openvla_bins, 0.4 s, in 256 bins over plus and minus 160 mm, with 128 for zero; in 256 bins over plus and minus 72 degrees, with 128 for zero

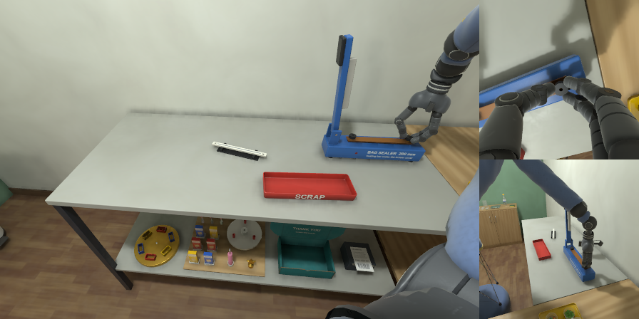R 647 -93 854, 0 76 65, 87 32 -38, 13, tips 0 -18 176, 15 17 178, -15 17 178. Camera 590, 0 -76 -65

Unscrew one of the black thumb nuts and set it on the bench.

128 128 127 127 102 104 25 128 119 131 128 135 130 128 136 130
